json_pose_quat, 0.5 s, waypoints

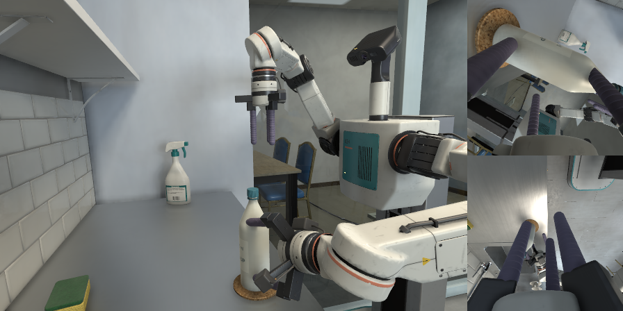R 539 146 302, 0 0 -100, -70 -72 0, 46. L 613 340 97, 25 -91 -34, 56 -15 82, 116. Camera 787 852 382, -21 -96 -16, -97 22 -4
{"right": {"position": [0.539, 0.146, 0.302], "rotation": [0.001, 0.926, -0.377, 0.000], "gripper": 0.046}, "left": {"position": [0.613, 0.340, 0.097], "rotation": [0.570, 0.755, 0.316, -0.072], "gripper": 0.116}}

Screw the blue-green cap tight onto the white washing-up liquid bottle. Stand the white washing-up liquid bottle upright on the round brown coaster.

{"right": {"position": [0.540, 0.146, 0.302]}, "left": {"position": [0.593, 0.412, 0.128], "rotation": [0.570, 0.755, 0.315, -0.073]}}
